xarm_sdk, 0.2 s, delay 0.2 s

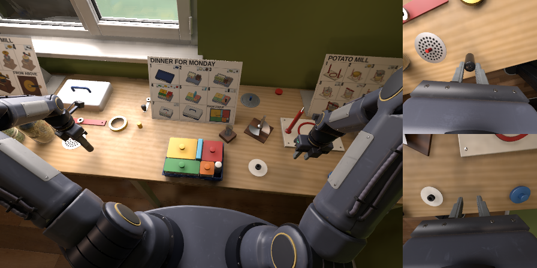R 418 -358 105, 0 0 -100, -1 -100 0, 32. L 409 534 104, 0 1 -100, -41 -91 -1, 25. Base. Head 5 57. Camera 43 7 798, 54 5 -84, 9 -100 0
right.set_servo_cartesian([418.3, -358.2, 104.8, -179.9, -0.2, -0.9])
right.set_gripper_position(250)
left.set_servo_cartesian([409.3, 533.9, 103.7, -179.5, -0.1, -24.3])
left.set_gripper_position(196)
base.move(0.0, 0.0, 0.0)
head.move(4.9, 57.0)

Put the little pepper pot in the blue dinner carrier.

right.set_servo_cartesian([418.2, -358.3, 104.8, -179.8, -0.2, -0.9])
left.set_servo_cartesian([403.4, 480.1, 164.4, -179.8, 0.3, -23.6])
left.set_gripper_position(0)
base.move(-0.1, 0.0, 0.0)
head.move(5.1, 57.0)
